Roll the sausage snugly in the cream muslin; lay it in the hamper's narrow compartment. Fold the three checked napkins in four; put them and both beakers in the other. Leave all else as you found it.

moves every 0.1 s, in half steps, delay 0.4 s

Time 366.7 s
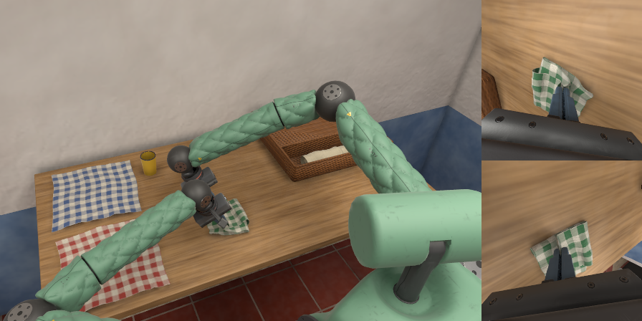C539 R487742493549587500582454534003e575638497 L496742471536587533418546466002e399703354

hold
hold
R504496500 L505498502
R505496502 L507498501
hold
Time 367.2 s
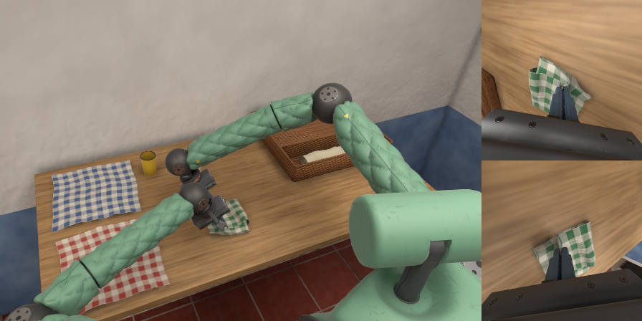C539 R487743493550587500582453534003e574639496 L496743471537587533419548466002e399703354

hold
hold
R504496498500500500522 L502496499500500500522
hold
hold
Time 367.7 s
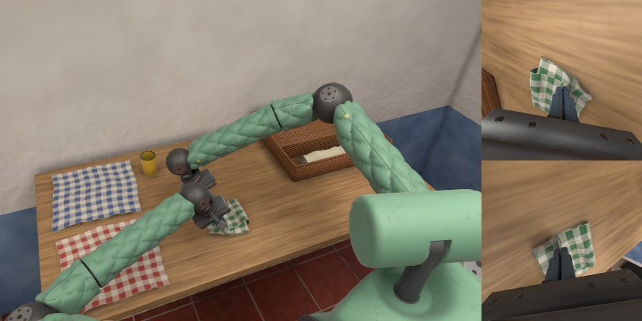C539 R487743493550587500582453534003e574639497 L496743472537587533419547466002e400703354

R502498499
hold
hold
hold
R491496495 L491498495
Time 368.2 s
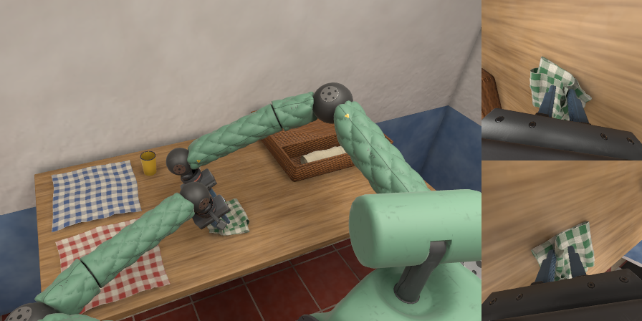C539 R487743493550587500582453534025e575639497 L496743472537587533419548466024e400703354

R478496489 L478496489e494494481
R467494483 L468494485
R465490484 L466490486501500502503
R476484488498500505500 L474484489498500505500
R486476493496500512505 L486476493496500510506
R492462497492500518500 L493462494492500518500
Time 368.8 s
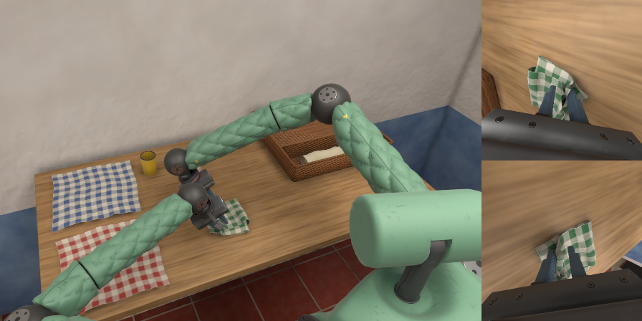C539 R484743492550587500582453534025e571640495 L493743470537587533419548466024e398702350

R494450496492500523509e529488512 L494448496492500523504
R496452495493502525500 L495452498491502525500
R498464496490502523505 L498466496490502523505
R512482504489500522500 L513482501491500521500
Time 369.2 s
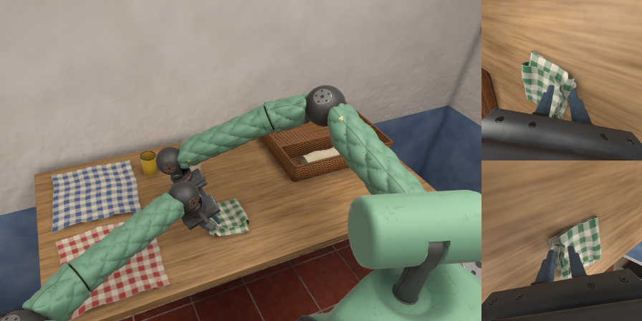C539 R478739489545589498584459535025e572638495 L487739468532589531416542466030e397697350

R529492514491500521505 L532492510491500521505
R557498524493500520500 L558496520491500521500e530480594
R578498531492500518504 L580498526493500520504e541480611
R585496534492500518500 L591496527494500518500
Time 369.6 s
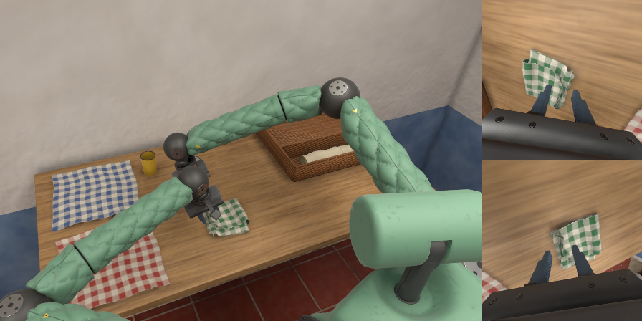C539 R477731489529595492590476536039e583635499 L486731467517595525410525464039e399690359

R587496533493500516500 L593498527493500516500
R572496529496500510500 L574496523495500513500
R551498520497500508500 L554498517497500510500
R527498508 L529498508
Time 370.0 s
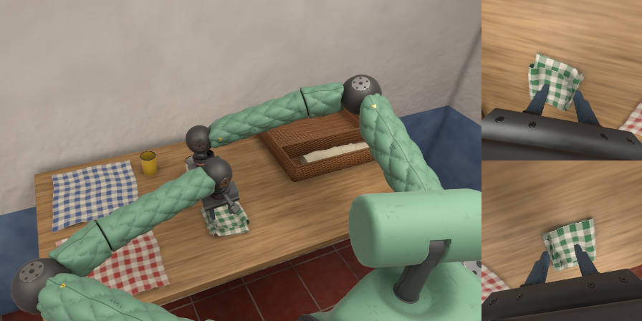C539 R490731494515598487592491537048e606636507 L500731472502598520408510463048e407685381

R509496501498500501503 L509496501500500500500
R499496498500500500500 L498496496
hold
hold
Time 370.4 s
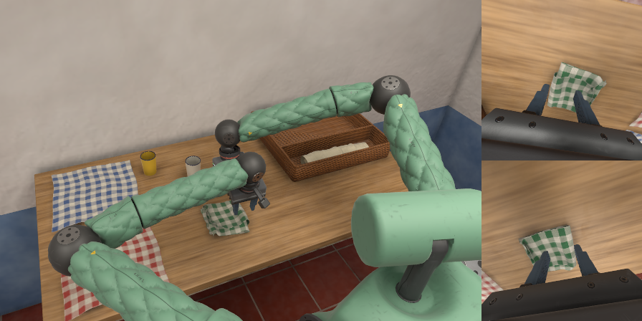C539 R504731500506598484593500538048e622638510 L514731477494598517407500463048e415683395

hold
hold
hold
hold
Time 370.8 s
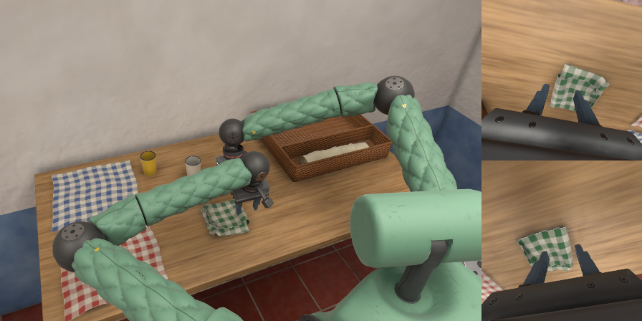C539 R504731500506598484593500537051e622638510 L515730477494598516407500463048e416683396

hold
R498498496e483506501 L499498498
L498498496
hold
R499496498
hold
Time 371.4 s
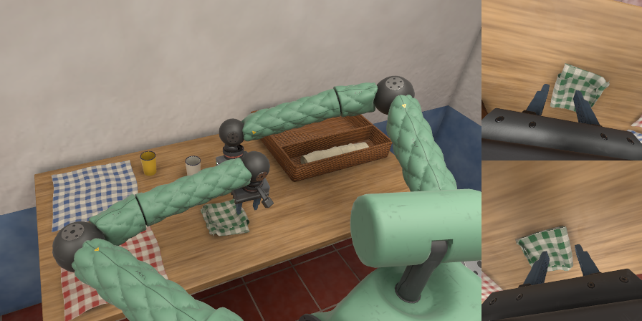C539 R504731500506598484593500537051e622638510 L514731477494598516407501463048e415683395

R501500497500500500497 L500500500
R502512499499500503500 L499512503499500503500
R503526503500502504500 L498526505498500505500
R504538505498502505496 L499538509499502507500e510516513
R503546503496502506500 L497546508499502507500e512518514
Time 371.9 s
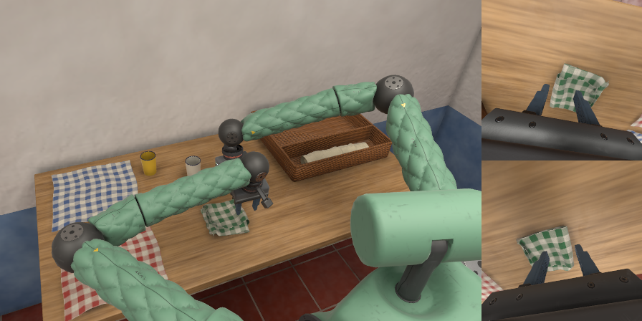C539 R504731500506598484593500537051e621638510 L514731477494598516407501463048e415683395

R503546501498502505500 L498546505498502505500e508522510
R502540499500502504500 L498540501497502503500
R499532498 L499530498
R499526498 L499526498501500502500
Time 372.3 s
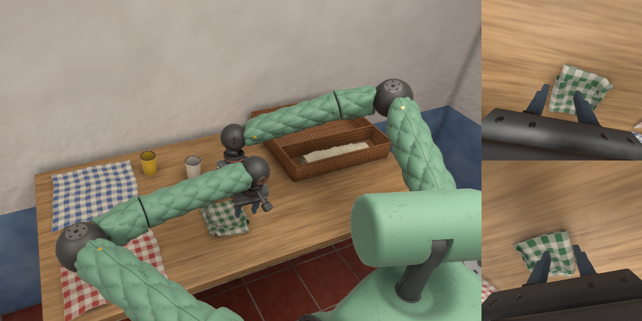C539 R504739501503598482593504536044e623643512 L513739479490598515407496464048e417686397

R499518498501500502500 L499518498
R501512497 L499512498
hold
hold
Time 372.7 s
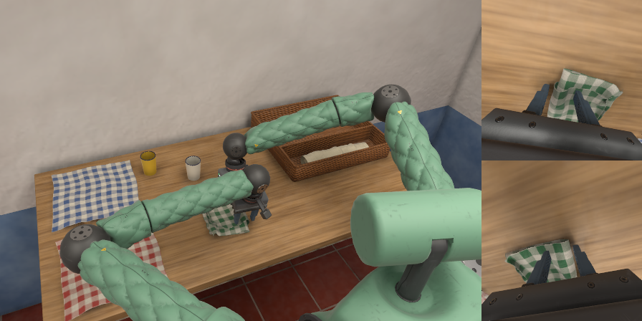C539 R504747501500598481593506535044e622647513 L513747479488598514407494465048e418689398

hold
R499498498 L501500497
R499500498500500500492 L501500497500500500491
R497500497 L497500497
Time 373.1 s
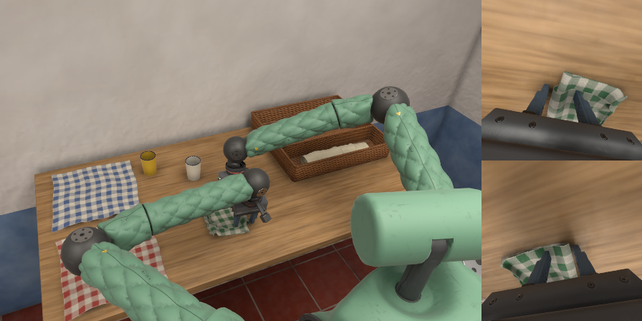C539 R504749501500598482593507535044e623648513 L513749479488598514407494465048e418690398

R494500496500500500485 L493500494498500501484
R493500494 L491500493
R491500495498500501490 L491500495501500502490
R491500493 L490500496501500502490
R491500495500500500494 L491500495500500500493
R493500494 L491500495
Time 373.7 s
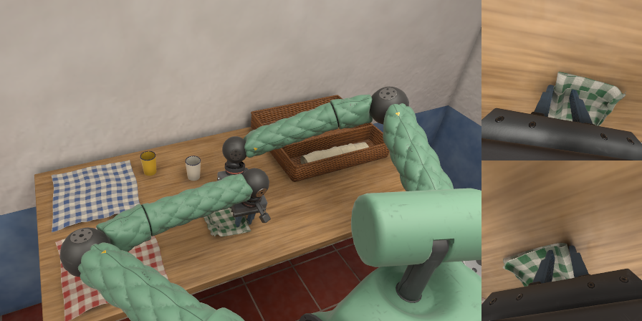C539 R503749501500598482593506535029e621649513 L512749478488598514407493465032e417690397

R493500494501500502494 L491500493500500500490
R493500494 L491500493500500500492
R491500495500500500494 L493500494500500500493
R491500495500500500494 L493502494
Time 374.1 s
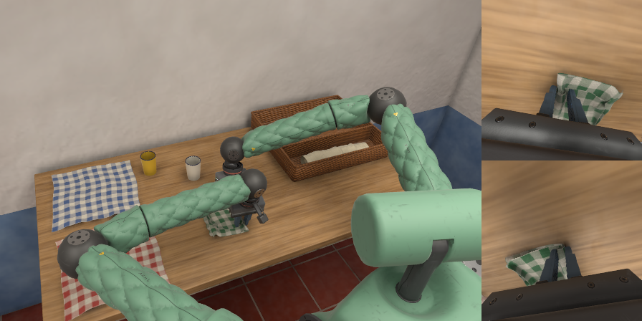C539 R501749500500598481593507535015e620649513 L510749478487598514407493464016e416690396

R491500495500500500495 L493502494
R497500497502500499495 L496502495
R499500498502500499495 L498502496
hold
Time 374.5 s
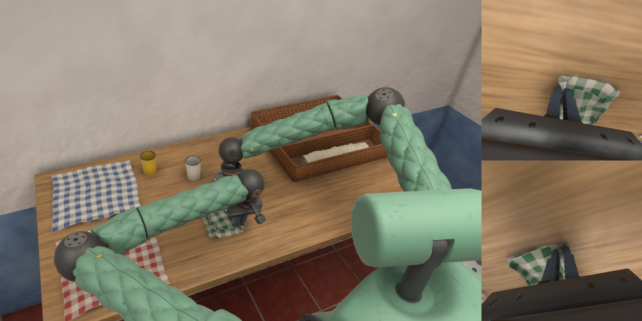C539 R500749499500598481593507535010e618649513 L508749477487598514407493465007e415690394

hold
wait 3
R500488500 L498490496
R497474499 L497476497499500498500
R497460499501500497500 L497462497501500497500e496486495
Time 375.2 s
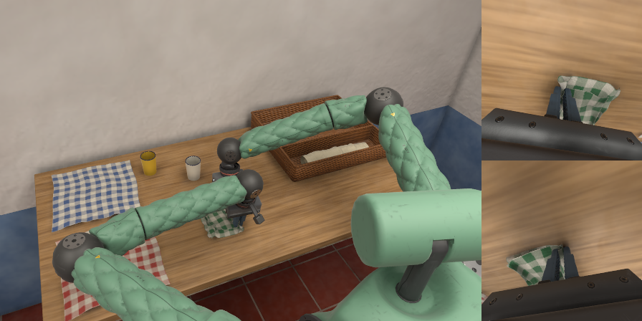C539 R499749499500598481593507536010e618649513 L507749477487598514407493465007e415690393

R497450499e484480493 L497452499501500497500e495478498
R497448499501500497500 L499450498501500497495
R498454501501500497500 L499454498501500497500
R498466501501500497500 L499466498501500497500
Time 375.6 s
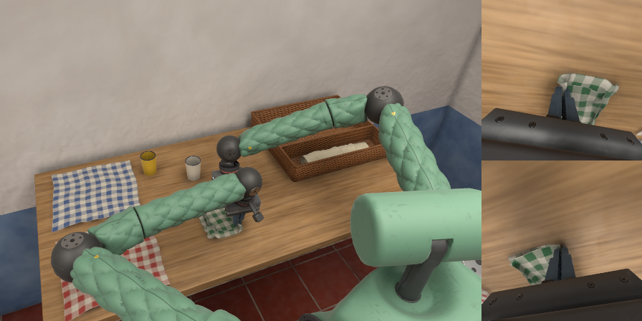C539 R499745499501598481593506536003e618647512 L507745477488598514407494465004e414688392

R498476501 L498476501
R499488498 L500486500
hold
R502496499
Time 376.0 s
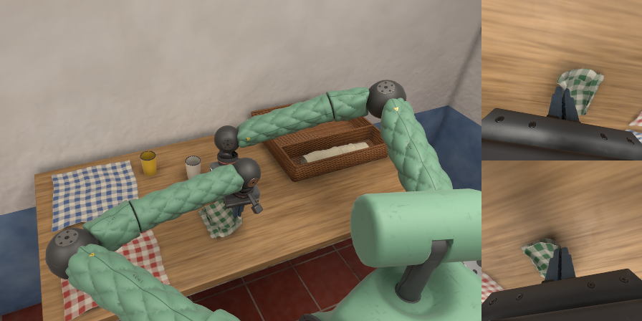C539 R498736499502598482593504536003e617641511 L506736477490598515407496464003e413684391

R502496499
hold
hold
hold
hold
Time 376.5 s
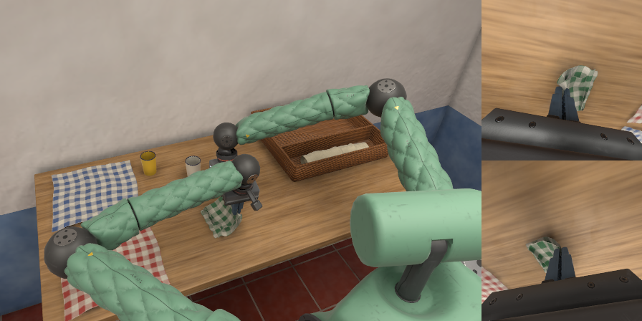C539 R498734499503598482593504536003e617641510 L506734477490598515407496464003e413683391

hold
R502498499
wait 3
R503478501502500499500 L502478499
R503458503 L503458501501500497500
R503436507501500497500 L502438506
R502426514 L503426512501500497500e504470509
R499422520501500497500e490492496 L502422521501500497500e507464512
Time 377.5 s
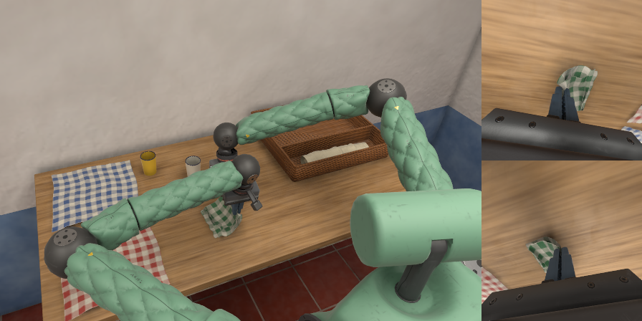C539 R498733500503598482593503536003e617640510 L506733477490598515407496464003e413682391

R502426525503500497500e490482491 L502428525501500497500
R502430532e489476489 L502428532
R501428539500498500500 L503428538501498497500
R501432549 L503432549
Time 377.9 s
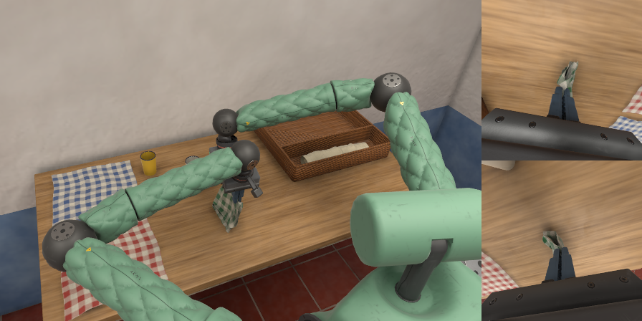C539 R498719503505598483593502536003e619634509 L506719480493598516407499465003e413675392

R500432563500498500500 L502432562500498500500
R497436571 L499436572
R492446570502498499500 L495446573500498500500
R481456569 L485456569502498499500
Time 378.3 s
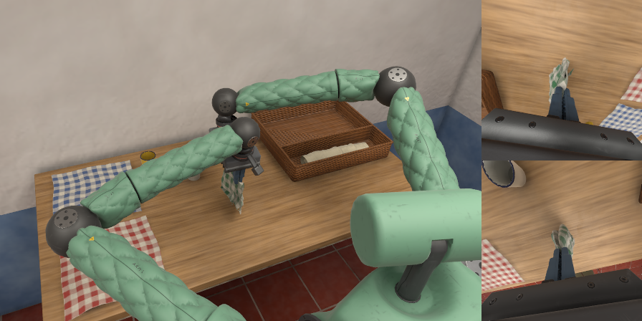C539 R498704511506598483593501536003e620629507 L506704489494598516407501464003e417668397

R470464564500498500500 L475464564503498501500e525488529
R463470563500498500500 L466470566e524488527
R460474566502498499500 L463474569500496500500e528492532
R458478571503498501500 L462478572e532498536
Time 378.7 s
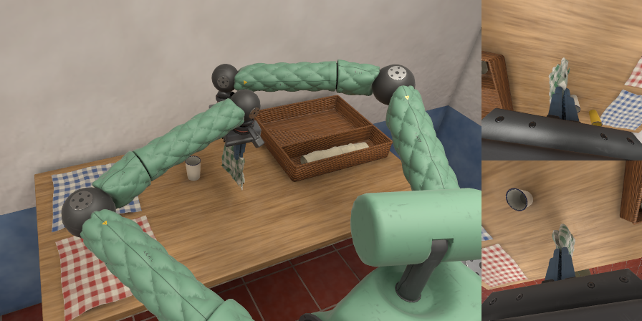C539 R496693527506598483593500538003e616627506 L505693504494599516407500462003e424662405

R458484571503498501500 L460482571e532500535
R459486569502498499500 L460486571503498501500
R462488561502498499500 L461490563
R469492550 L469494552
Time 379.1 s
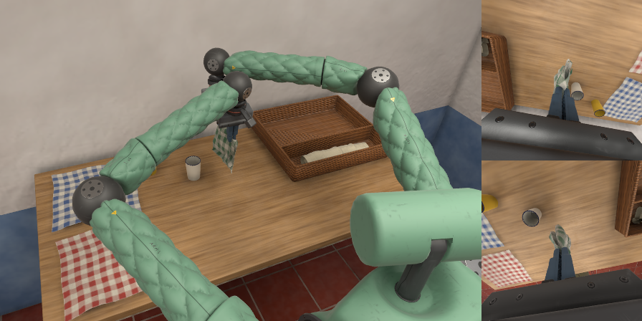C539 R488688542507598483592501539003e603630504 L498687520494599515408500461003e429659411

R480494534 L478496535501500502500
R492496516 L490496517
hold
hold
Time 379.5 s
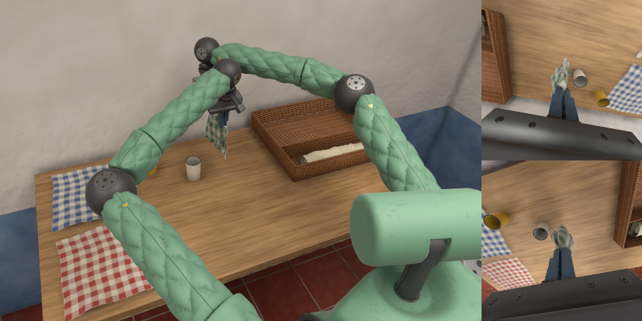C539 R479686556507598483592500540003e587635501 L490686534494599516408501460003e435658416

hold
hold
hold
hold
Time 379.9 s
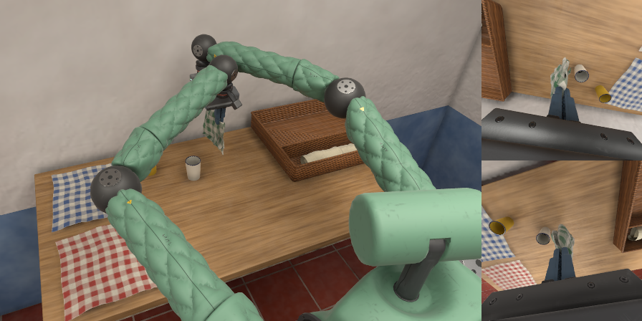C539 R478686558507598484592500540003e584636500 L488685537493598516408500460003e436658417

hold
hold
hold
hold
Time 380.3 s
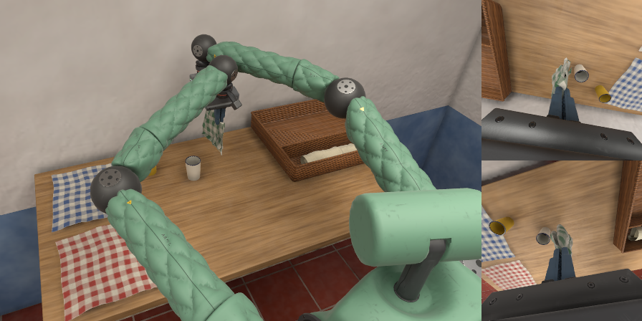C539 R478686558507598484592500540003e584636500 L488686537493598516408500460003e436658417

hold
B500499500
B500495500
B500488500
B500481500
B500474500
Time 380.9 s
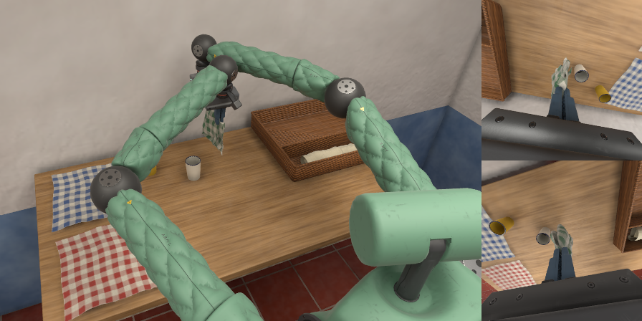C539 R478686558507598484592500540003e584636500 L488686537493598516408500460003e436658418

B500467500
B500460500
B500454500
B500448500
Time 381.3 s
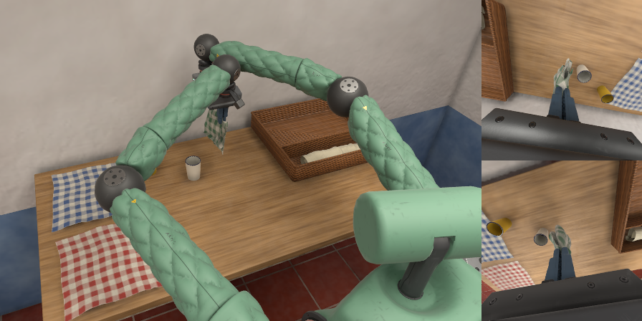C539 R483686561507598484592500540003e591636504 L493686539493598516408500460003e443658422

B500445500
B500442500
B500438500
B500436500
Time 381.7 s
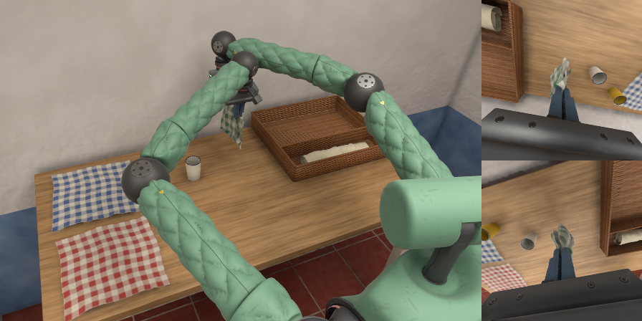C539 R499686570507598484592500540003e607636514 L509686548493598516408500460003e460658431

B500435500
B500433500
B500435500
B500435499
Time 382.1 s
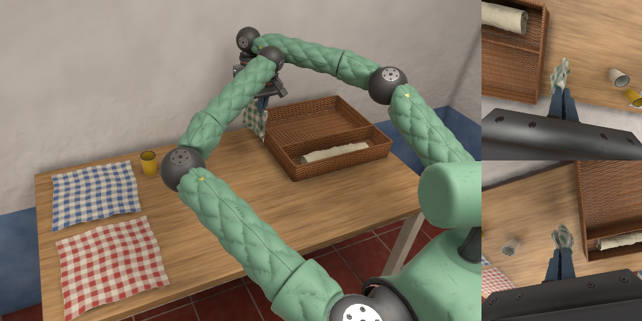C539 R521686583507598484592500540003e630636526 L531686561493598516408500460003e482658444

B500437500
B500440500
B500444500
B500450500
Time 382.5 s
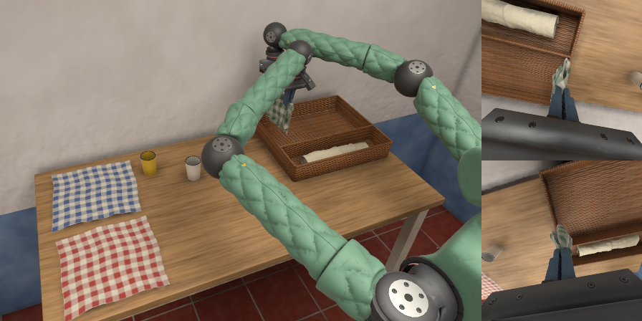C539 R546686597507598484592500540003e654636541 L556686576493598516408500460003e506658458

B500455500
B500461500
B500468500
B500475500
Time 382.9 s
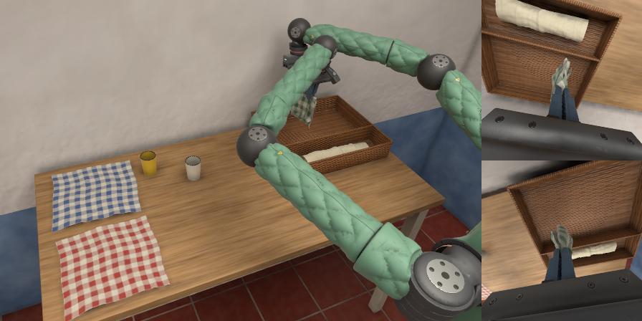C539 R568686610507598484592500540003e675636553 L578686588493598516408500460003e527658470

B500482500
B500489500
hold
hold
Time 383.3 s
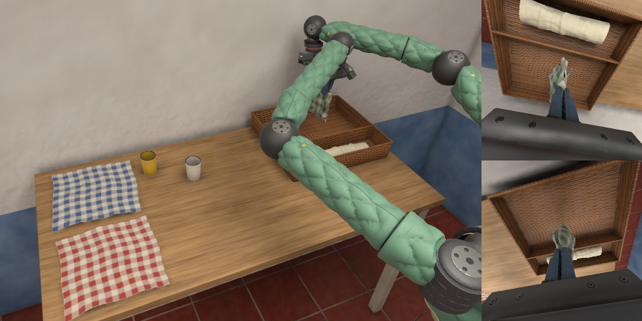C539 R581686618507598484592500540003e687636560 L591686596493598516408500460003e540658477

hold
hold
hold
hold
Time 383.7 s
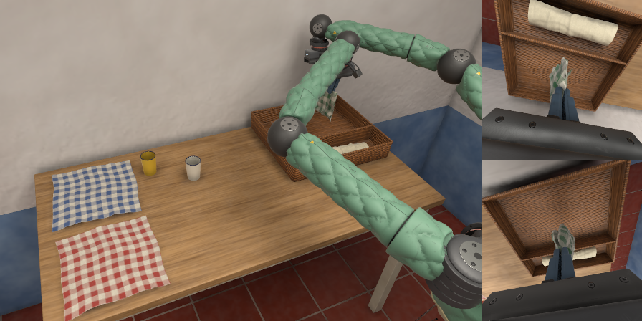C539 R585686620507598484592500540003e690636561 L595686598493598516408500460003e542658479

hold
hold
R502498495
hold
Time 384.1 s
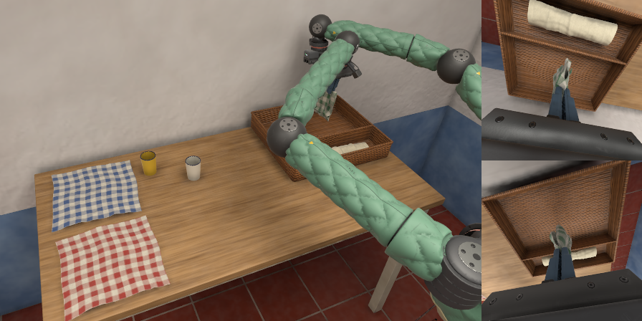C539 R585686620507598484592500540003e690636561 L595686598493598516408500460003e542658479

hold
hold
hold
hold
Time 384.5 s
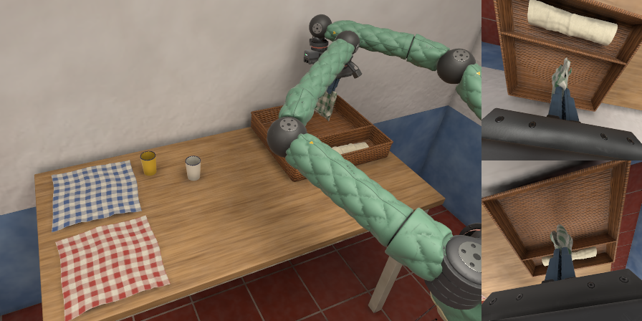C539 R585686619507598484592500540003e690636561 L595686598493598516408500460003e542658479

hold
hold
R502514499 L502516499
R501536502 L500536500
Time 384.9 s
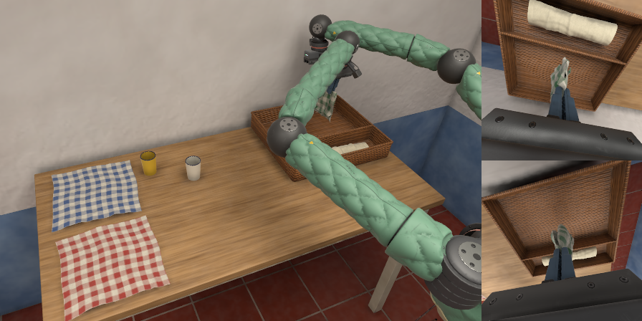C539 R585686619507598484592500540003e690636561 L595686598493598516408500460003e542658479

R502558504 L501558502
R502566504 L502568504
R505568502 L506570504e504544509
R510564503 L508564503e506538510
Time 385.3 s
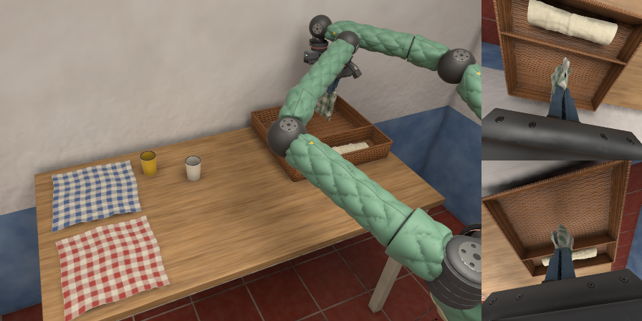C539 R585688619507598484592500540003e690638562 L595688598493598516408500460003e542660479

R515556505 L512554504
R520556507 L519556505
R526550511 L528552510
R536550513 L536548513
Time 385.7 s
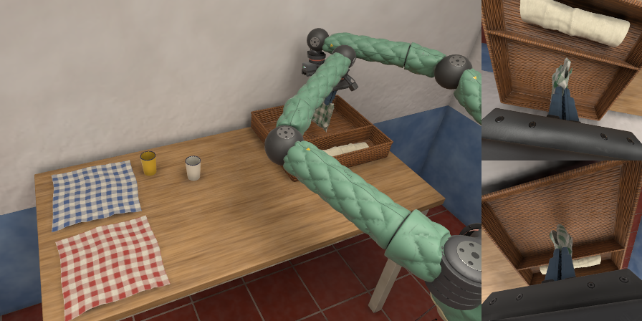C539 R585703621507598484591500540003e692644565 L595703599493598516408500460003e541667479

R541546516 L539544516
R541540516 L541542516
R542538517 L541538516e534524531
R543538515 L544538517
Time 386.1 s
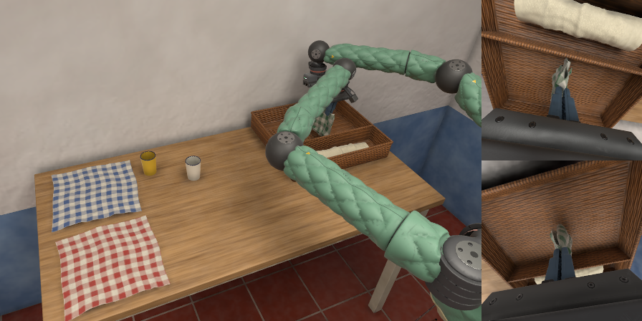C539 R589715623507598484592500540003e698650568 L599715601493598516408500460003e544674482

R544536517 L544534517
R544534517 L544534517
R542530517 L544530517
R542528517e502528506 L543530515
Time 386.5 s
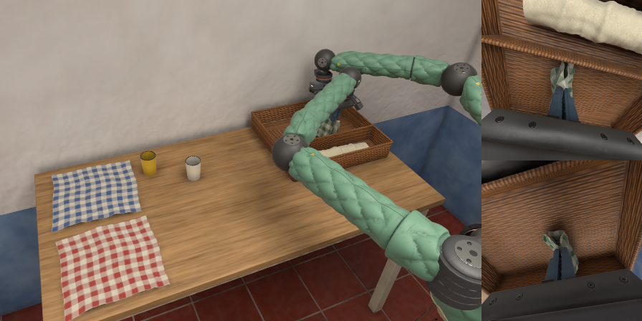C539 R598725627507598484592500540003e705653571 L608725605493598516408500460003e550678487

R541528516 L541530516
R541526516 L538526515
R538524515 L538524515
R538522515 L538522515e543518526
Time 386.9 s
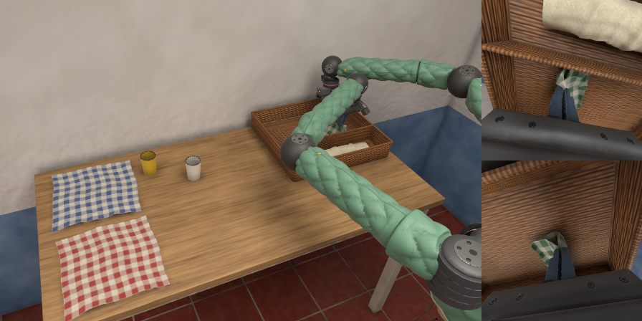C539 R608733631507598484591500540003e712656574 L618733610493598516408500460003e557682493

R533518512 L533520512e540516523
R531516511 L531514511e540516523
R523510508 L525510507
R517506504 L515506505
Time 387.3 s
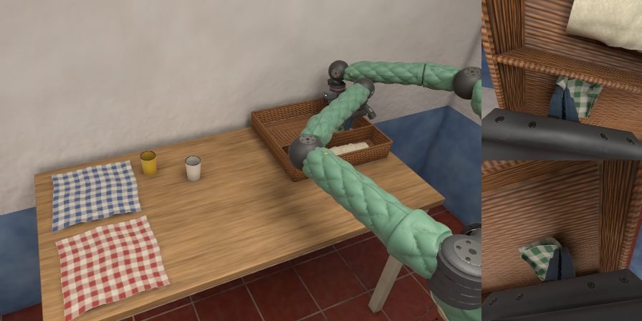C539 R617739635507598484592500540003e719659575 L627739613493598516408500460003e564685497

L507502501
R502496499
hold
hold
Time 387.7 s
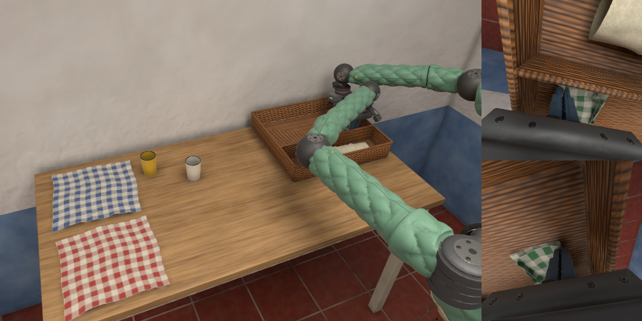C539 R623743637507598484592500540003e722660576 L633743616493598516408500460003e569686500

hold
hold
R501496497
hold
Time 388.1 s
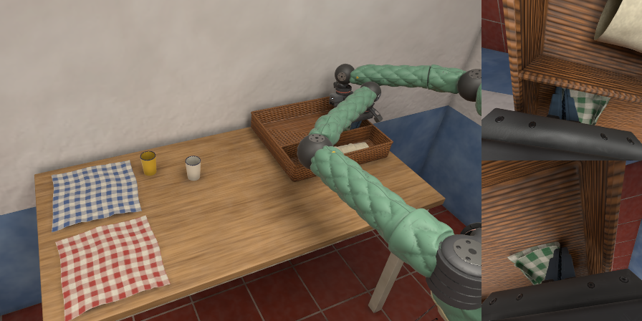C539 R623743638507598484592500540003e723660576 L633743616493598516408500460003e569686500

hold
R504496498500500500509 L504496498500500500510
R506496500500500500522 L506496500500500500521
R509496501 L509496501
R509496501 L507496501
hold
L501496497
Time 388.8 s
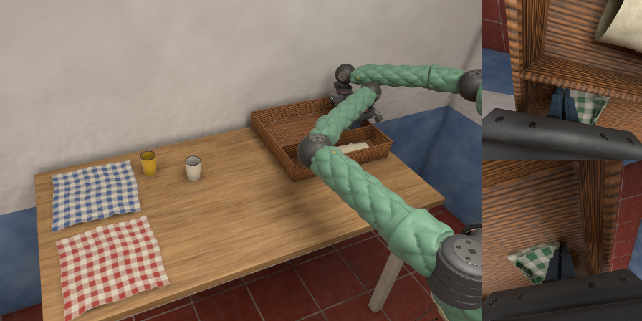C539 R624743638507598483592500540009e723660576 L634743617493598516408500460009e570686501

hold
R501494497 L501496497500500500503
R507490501 L507490501
R512482504 L514482503
